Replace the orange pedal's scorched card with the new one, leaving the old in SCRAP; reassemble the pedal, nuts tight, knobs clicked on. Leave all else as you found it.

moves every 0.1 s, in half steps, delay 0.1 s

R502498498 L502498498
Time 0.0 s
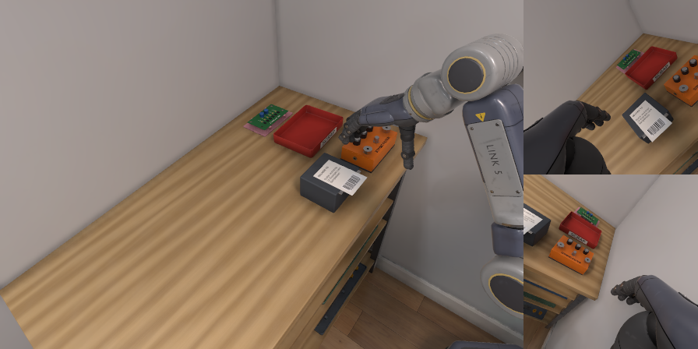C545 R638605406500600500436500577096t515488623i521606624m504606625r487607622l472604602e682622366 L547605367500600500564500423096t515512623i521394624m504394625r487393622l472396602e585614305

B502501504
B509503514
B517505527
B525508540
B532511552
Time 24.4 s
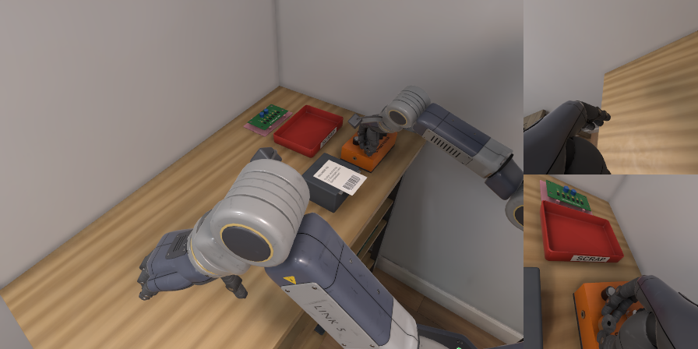C545 R561656424501600499477501597017t516532623i524564625m506563624r490540561l479540555e620628346 L470605303500600500596500472096t515512623i521394624m504394625r487393622l472396602e536614273

R502498500500412502500
R502498500500412502500r500501497l500501498
R502498500500408502500
R502498500500400500500
R502498500500392500500r500501499l500501499
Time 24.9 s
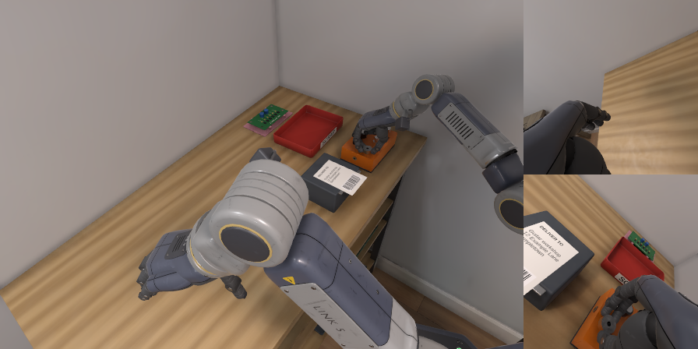C545 R561656424500600499412501547017t515531623i524563625m506563624r490541557l478540552e615629349 L469605303500600500596500472096t515512623i521394624m504394625r487393622l472396602e536614273

R500498500500388500500
R500496500498402500500
R502496500498444500500t499514496r499501499l500501499
hold
hold
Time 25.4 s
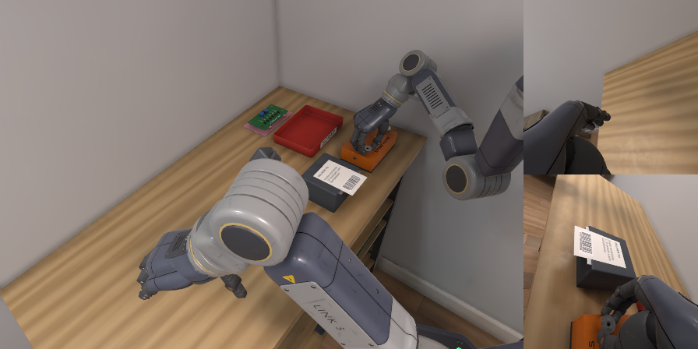C545 R561656425500600500406500465017t516531624i524564625m506562624r490542556l478542551e599628368 L469605303500600500596500472096t515512623i521394624m504394625r487393622l472396602e536614273

R502498498500504498500t499512496m500495498r500501500
R500498498500518500500t500506498i499497499m500498499
R500498498500554500500t501500500i500501500m500500499r500499500
R502498498500590498500t501499500i500502500m500502500r500499500
R502498496500604498500t501498500i500503500m500503500
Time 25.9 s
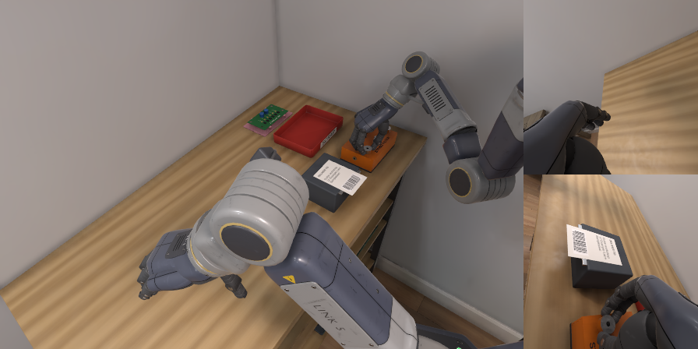C545 R561656425500600500403500475018t515530624i524563625m506563624r490543556l478542551e601629363 L470605303500600500596500472096t515512623i521394624m504394625r487393622l472396602e536614273

R501498494502604500500
R502500496502600500500t500499500
R502500498500592500500t500499500i500501500r500500503l501498502
R500500498500588500500m500501501r500499504l500499503
R500500498502588500500t500499500l501498505
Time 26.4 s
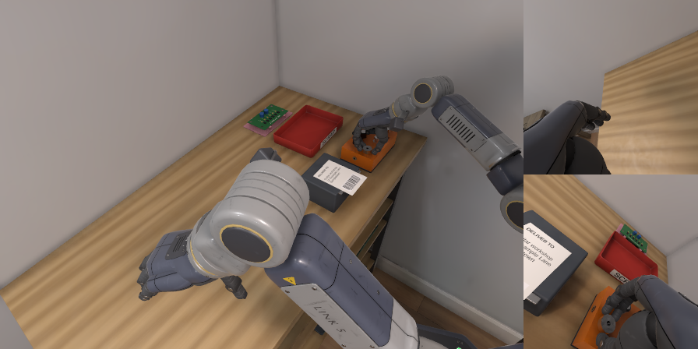C545 R561656424501600499428501570023t516528624i524567625m506566624r490542557l478542551e619628346 L470605303500600500596500472096t515512623i521394624m504394625r487393622l472396602e536614273

R500500498502590500500
R500498500500594500500r500500502l501499504
R500498502500598500500l500499502
R502500500500604500500t500499500m501501500r500500502l500500502
R502500500500608498500r500500502l500500502
